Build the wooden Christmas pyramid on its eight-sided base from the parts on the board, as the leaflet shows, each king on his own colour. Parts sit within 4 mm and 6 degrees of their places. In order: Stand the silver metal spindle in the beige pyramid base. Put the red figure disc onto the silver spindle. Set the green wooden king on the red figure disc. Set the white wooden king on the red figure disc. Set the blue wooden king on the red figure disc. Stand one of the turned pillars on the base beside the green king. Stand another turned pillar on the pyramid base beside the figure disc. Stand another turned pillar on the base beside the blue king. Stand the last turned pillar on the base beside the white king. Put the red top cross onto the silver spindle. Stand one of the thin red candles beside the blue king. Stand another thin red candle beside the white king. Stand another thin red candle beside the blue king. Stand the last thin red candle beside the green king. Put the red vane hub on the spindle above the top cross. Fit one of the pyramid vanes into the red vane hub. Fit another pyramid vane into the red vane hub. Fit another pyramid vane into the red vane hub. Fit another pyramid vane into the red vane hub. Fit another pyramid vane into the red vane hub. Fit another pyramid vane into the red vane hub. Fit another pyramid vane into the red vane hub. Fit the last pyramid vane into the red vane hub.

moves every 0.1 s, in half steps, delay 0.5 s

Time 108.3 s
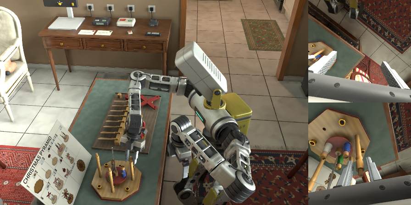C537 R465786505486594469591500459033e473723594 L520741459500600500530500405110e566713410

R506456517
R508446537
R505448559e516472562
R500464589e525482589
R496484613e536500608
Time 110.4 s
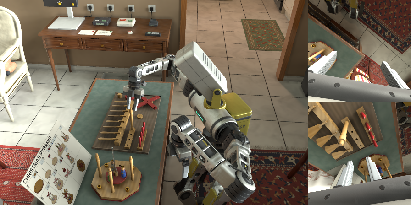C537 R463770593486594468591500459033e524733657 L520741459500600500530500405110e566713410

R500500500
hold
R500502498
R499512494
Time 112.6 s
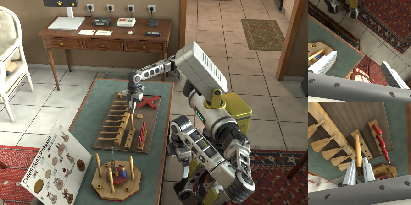C537 R460785602486594469591500459016e528735658 L520741459500600500530500405110e565713410

R481490385
R480490383e412464440
R480490383
R479490386
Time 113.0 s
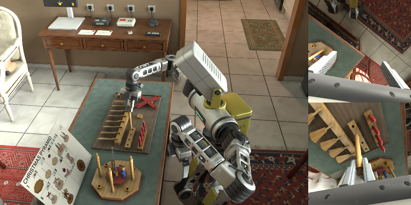C537 R458776592486594469591500458016e522733656 L520741459500600500530500405110e565713410

R479492386
R479490386
R480496390
R482504399e455484414
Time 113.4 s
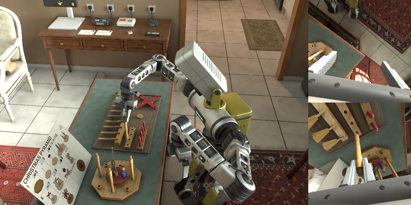C537 R454774570487594469591499459016e503726646 L520741459500600500530500405110e565713410

R489520435
R494532470
R497524495
R498508500
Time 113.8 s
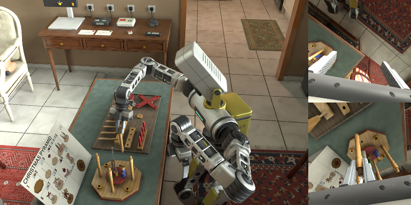C537 R449772544487594469591499459016e486721627 L520741459500600500530500405110e565713410

hold
R500500500
R500502500
R500512500
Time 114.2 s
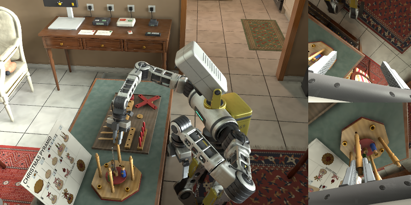C537 R447776529486594469591500458016e479720614 L520741459500600500530500405110e565713410

R500524500
R500524500
R500516500
R500514500
R500514500
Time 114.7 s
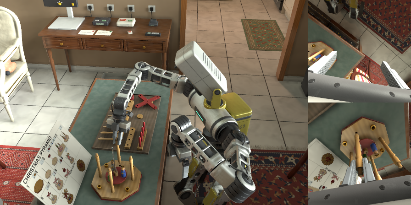C537 R447778529486594469591500459016e479720614 L520741459500600500530500405110e565713410

R500516500
R500518500
R500512500
hold
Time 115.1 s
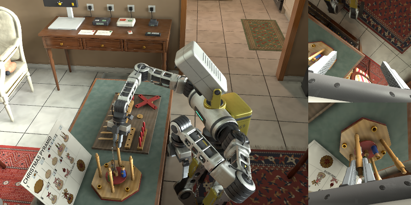C537 R447782529486594469591500459016e478722614 L520741459500600500530500405110e565713410

hold
R500500500500500500516
hold
hold
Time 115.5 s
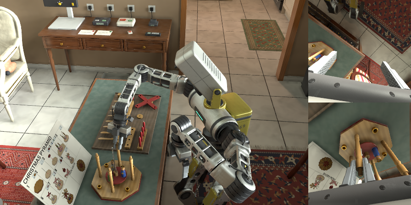C537 R447786529486594469591500459016e478724613 L520741459500600500530500405110e566713410

hold
hold
hold
R504480507
R507458519
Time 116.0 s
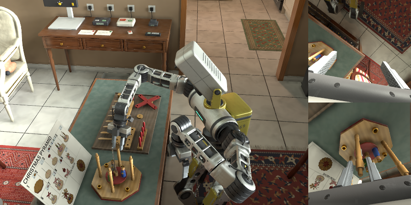C537 R447786529486594469591500459032e478724613 L520741459500600500530500405110e566713410

R511450536
R517456558502498500505e527482549
R524484585506494499500e541490570
R527512607508494498507
R528524617509494496500
R527524619509494496504
